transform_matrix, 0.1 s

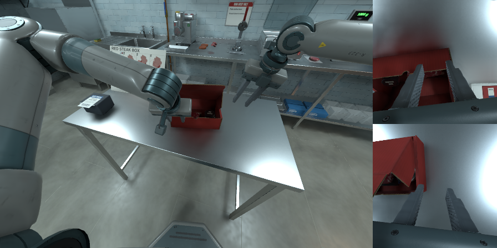R 607 -199 175, 25 17 -95, -19 -96 -22, 44. L 525 78 126, 53 0 -85, -1 100 0, 44. Base. Head 4 45. Camera 136 6 487, 71 5 -71, 8 -100 0
right matrix: 0.951 -0.188 0.247 0.607 -0.233 -0.958 0.168 -0.199 0.205 -0.217 -0.954 0.175; gripper: 0.044
left matrix: -0.846 -0.006 0.534 0.525 -0.008 1.000 -0.001 0.078 -0.534 -0.005 -0.846 0.126; gripper: 0.044
base: 0.000 0.000 0.000
head: 0.075 0.781

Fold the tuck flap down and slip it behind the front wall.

right matrix: 0.958 -0.286 -0.004 0.611 -0.268 -0.902 0.338 -0.205 -0.100 -0.323 -0.941 0.202
left matrix: -0.939 0.002 0.344 0.517 0.001 1.000 -0.003 0.047 -0.344 -0.002 -0.939 0.122
